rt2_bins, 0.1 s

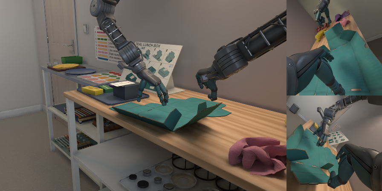R -4 -158 1003, 36 23 -91, 35 87 36, 28, tips 16 17 107, 16 77 107, 7 44 74, -10 40 66. L -33 97 926, 5 2 -100, -39 92 0, 96, tips 16 11 123, 21 -106 124, 7 -106 127, -13 -107 122. Base. Camera -777 -700 1250, 64 72 -27, 75 -66 0

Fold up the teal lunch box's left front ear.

0 124 138 125 118 134 127 181 128 128 128 128 128 128 128 128 128 128 128 128 129 127 137 128 128 128 0 128 128 128 128 128 128 128 128 128 128 128 128 128 128 128
